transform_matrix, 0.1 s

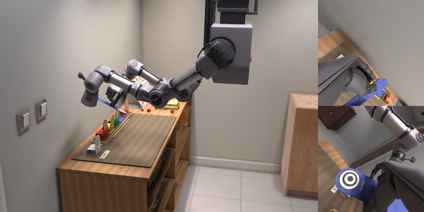R 606 -54 245, 40 24 -89, 0 97 26, 37, tips 15 11 114, 24 81 114, 5 45 63, -12 42 56, -28 39 52. L 703 -7 301, 14 -97 -20, -44 -24 87, 10, tips 15 -35 125, 22 -60 125, 5 -60 126, -11 -40 66, -27 -38 59. Base. Camera -37 1751 853, 20 -93 -31, -98 -21 0
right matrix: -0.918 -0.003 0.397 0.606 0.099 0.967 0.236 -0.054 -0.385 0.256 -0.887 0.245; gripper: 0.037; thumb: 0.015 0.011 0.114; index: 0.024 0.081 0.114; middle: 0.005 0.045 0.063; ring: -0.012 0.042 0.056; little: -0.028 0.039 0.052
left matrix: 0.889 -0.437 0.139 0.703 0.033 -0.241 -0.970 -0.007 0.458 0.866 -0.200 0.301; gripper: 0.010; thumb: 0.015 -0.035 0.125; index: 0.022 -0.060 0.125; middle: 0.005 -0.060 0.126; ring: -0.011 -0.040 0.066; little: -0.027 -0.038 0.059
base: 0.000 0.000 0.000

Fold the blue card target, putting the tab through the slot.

right gripper: 0.022; thumb: 0.018 0.027 0.111; index: 0.023 0.066 0.110; ring: -0.012 0.043 0.056; little: -0.028 0.040 0.051
left matrix: 0.889 -0.434 0.145 0.705 0.039 -0.244 -0.969 -0.021 0.456 0.867 -0.200 0.298; gripper: 0.001; thumb: 0.015 -0.041 0.125; index: 0.021 -0.055 0.125; middle: 0.005 -0.054 0.126; ring: -0.011 -0.041 0.066; little: -0.027 -0.038 0.060
